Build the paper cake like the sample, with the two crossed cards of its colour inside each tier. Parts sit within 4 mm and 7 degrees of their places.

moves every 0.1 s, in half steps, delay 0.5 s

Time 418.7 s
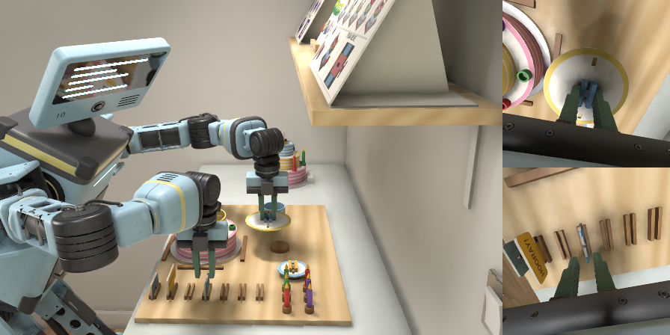C519 R470649499500600501600500495022e429591434 L504638556500600499600499495020e462591622

L407500500
L422516500
L453528500
L480530501
L496518500
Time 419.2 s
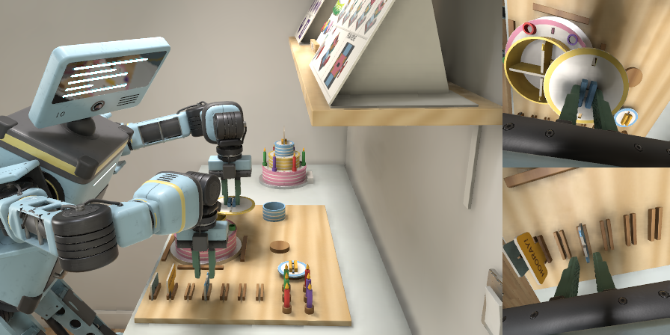C519 R470649499500600501600500495022e429591434 L479628557500600499600500495020e460586632

hold
hold
L499500498
L499502498
L500506500
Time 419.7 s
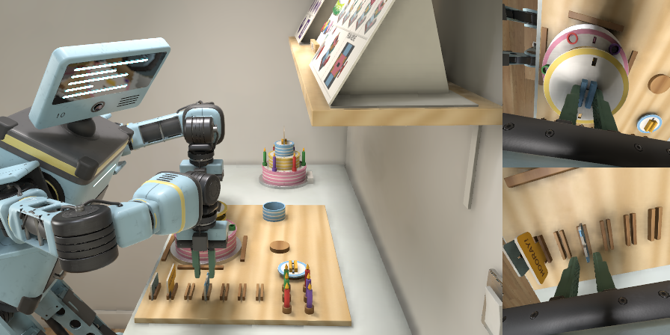C519 R470649499500600501600500495022e429591434 L465633558500600500600500495020e460588634

L500508500
L500508500
L500508500
L500510500
L500510500
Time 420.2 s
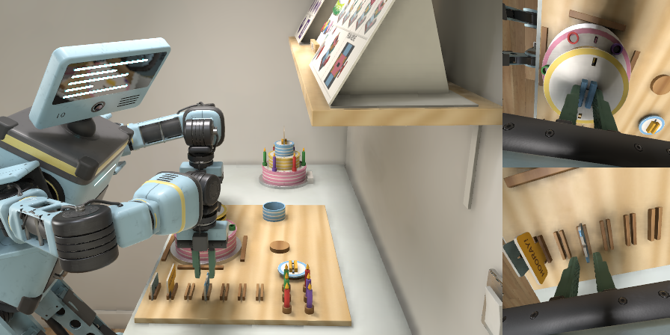C519 R470649499500600501600500495022e429591434 L465634557500600500600500495020e460588634

hold
hold
R500510500500500500497
R500522500
R500532500500500500497
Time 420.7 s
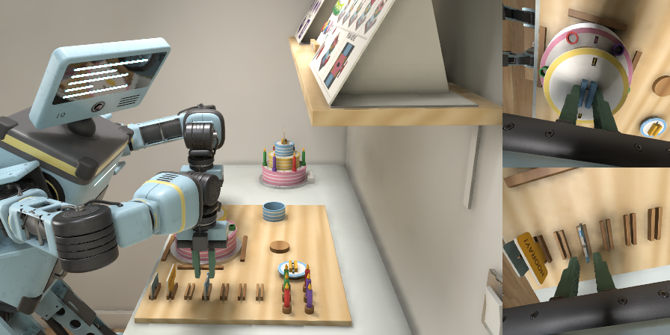C519 R470649499500600501600500495022e429591434 L465636557500600499600500495020e460590634

R500534500
R500530500500500500497
R500520500
R502508499500500500496
R500502500
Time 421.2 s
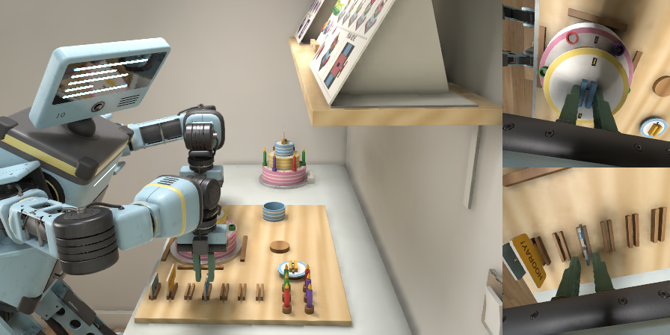C519 R470653499500600501600500494016e429593434 L465636557500600499600500495020e460590634

hold
R500500500500500500497 L500504500500500500512
hold
hold
hold
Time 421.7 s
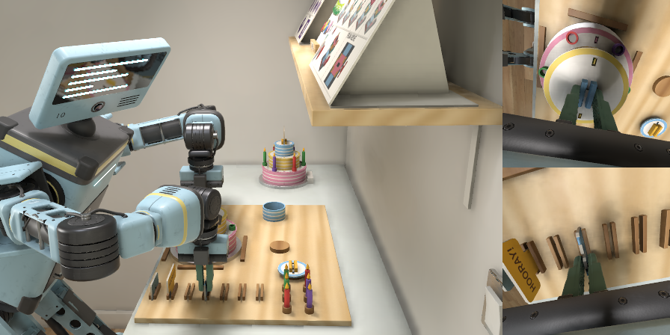C519 R471658499500600501600500494008e430595434 L465636557500600499600500495020e460590634

R500498500 L500498500
R500484500 L500482500
R499466503 L502466504500502500497
R499440512 L513454518500506500500
R497422526e508460516 L530456539500510500497
R495420549e520452533 L547480562500516500500
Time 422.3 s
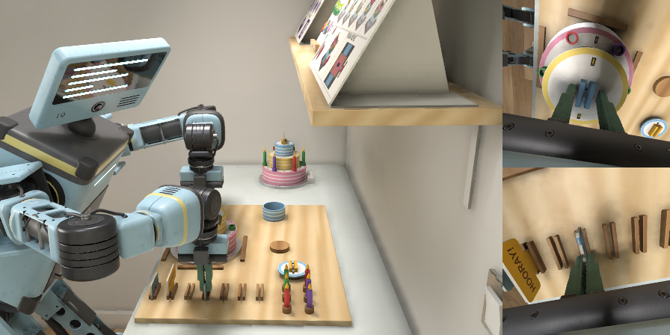C519 R471658499500600501600500494003e430595434 L465636557500600499600500495032e460590634

R494428571e533454551 L557510577500520500497e487512562
R492440586 L562524583500520500500e484520563
R491450593 L562524583500520500497e482520560
R490460596 L561526582502522499500
R489464598 L561528582502522499497
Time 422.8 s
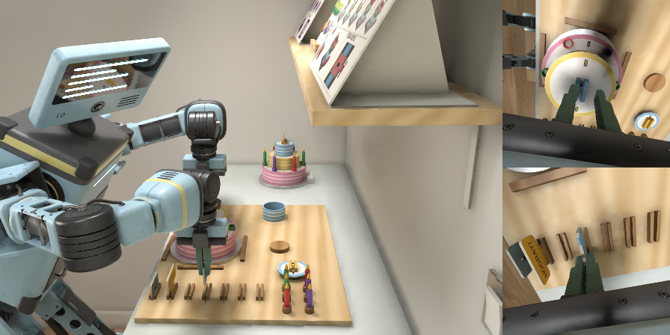C519 R470644503501600501600499494003e432587438 L469627563500600499599500489026e458587640

R490464600 L563526581500522500500
R490468600 L561526582500522500496
R490476596e521476585 L561528582499522498500
R491488587e515480577 L560532578500522500500e488514526
R494506561 L554540572502520499500
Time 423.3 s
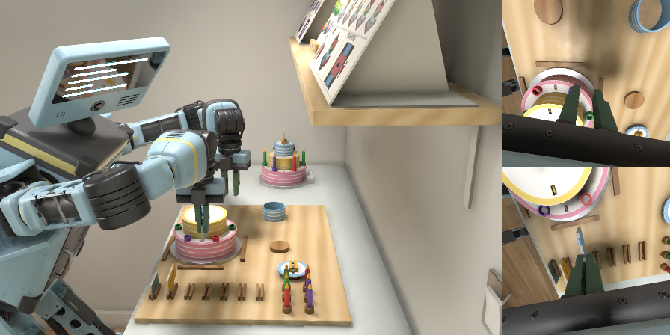C519 R467629527500600501600500495003e443577457 L486633585500600500595500470017e454593656

R498518532 L546546560501516497500
R501518511 L529546537502510499500
L514536515
L504520505
L501506502499500498500
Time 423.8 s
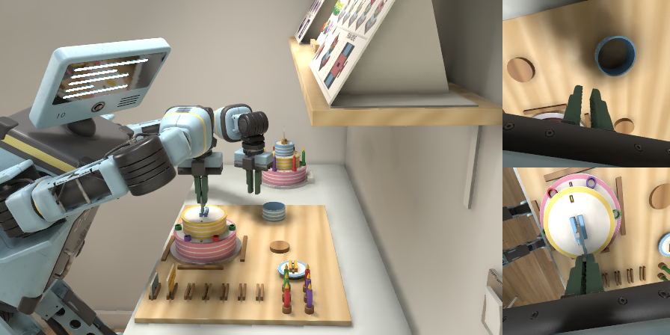C519 R465623553500600500600500495003e448572478 L503641607499600499587500451013e450598663

hold
hold
hold
R499504498
R499506498
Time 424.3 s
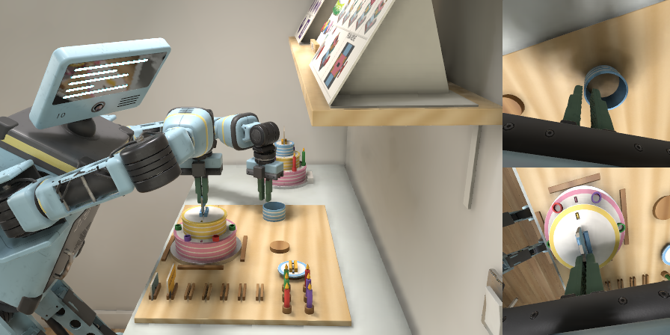C519 R465626555500600501600500495003e449573479 L508651614500600500584500446013e450602664

R500508500
R500508500
R500508500
R500510500
R500512500
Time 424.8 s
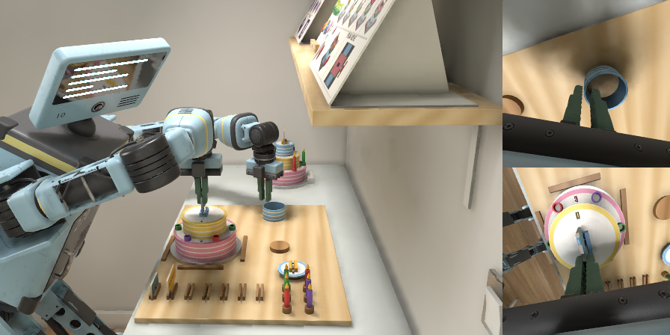C519 R464626555500600501600500495003e449574479 L508651614500600499584499446013e450602665

R500512500
R500510500
R500510500
hold
R500500500
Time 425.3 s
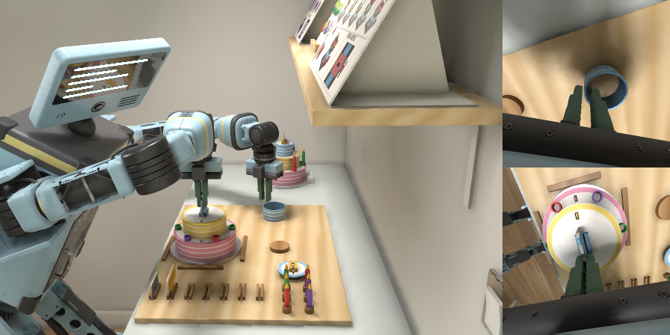C519 R464629555500600501600500495003e450575479 L508651614500600499584499446013e450602665

hold
hold
hold
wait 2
R500500500500500500513
hold
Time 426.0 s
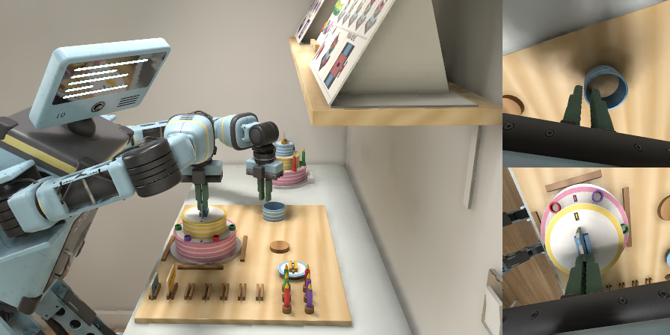C519 R464631555500600501600500495003e450576479 L508651614500600499584499446013e450602665

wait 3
R500488500
R500472500
R496454491
R490444478500500500506
R478468453
R466506430
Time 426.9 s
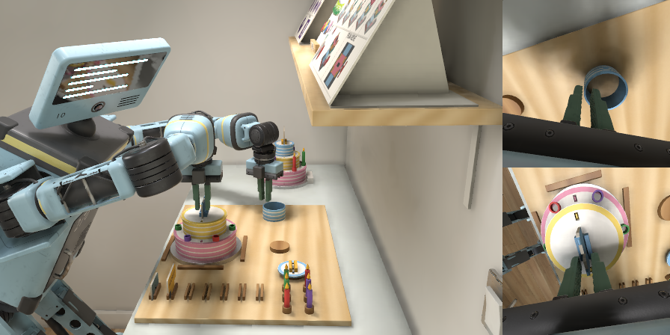C519 R464630555500600501600500495016e450575479 L508651614500600499584499446013e450602665

R461530414
R460534413e469514413
R461534414
R460534417
R459536415
